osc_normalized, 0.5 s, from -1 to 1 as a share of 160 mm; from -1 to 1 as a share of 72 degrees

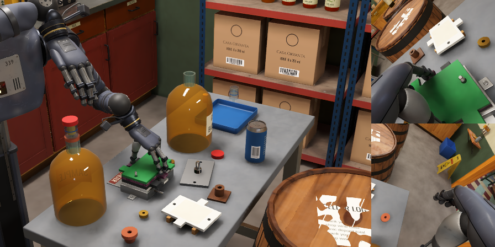R 494 34 459, 0 0 -100, 100 0 0, 96, tips 15 -12 123, 21 106 124, 4 106 125, -13 107 122, -28 104 102. L 394 311 71, 1 1 -100, -95 -30 -2, 96, tips 15 12 123, 24 -105 124, 7 -106 125, -10 -40 66, -21 -39 59. Camera 1517 -562 987, -65 60 -47, 68 73 0

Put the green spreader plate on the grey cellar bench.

[0.000, 0.000, 0.000, 0.000, 0.000, 0.000, -1.00, 0.000, 0.000, 0.000, 0.000, 0.000, 0.000, 0.000, 0.000, 0.000, 0.000, 0.000, 0.000, 0.000, 0.000, 0.000, 0.000, 0.000, 0.000, 0.000, 0.000, 0.000, -0.63, 0.003, -0.063, 0.010, 0.000, 0.045, 0.007, 0.001, 0.046, 0.002, 0.000, 0.000, 0.000, 0.000, 0.000, 0.000]
